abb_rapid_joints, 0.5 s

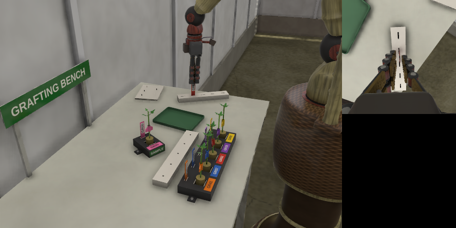R joints -9 15 33 90 0 42 -40, 587 91 105, 0 0 -100, 75 -66 0, 13. Torso joints 247. Base. Camera -208 1210 669, 56 -68 -48, -77 -63 -1
MoveAbsJ [-9.0,14.7,32.8,90.4,0.4,41.7,-40.1], vmax, fine, tool0;
g_MoveTo 13.0;
Set_torso [247.4];
Set_base [0.0,0.0,0.0];

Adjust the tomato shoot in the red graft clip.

MoveAbsJ [-16.9,7.5,32.0,95.9,-0.4,45.3,-26.4], vmax, fine, tool0;
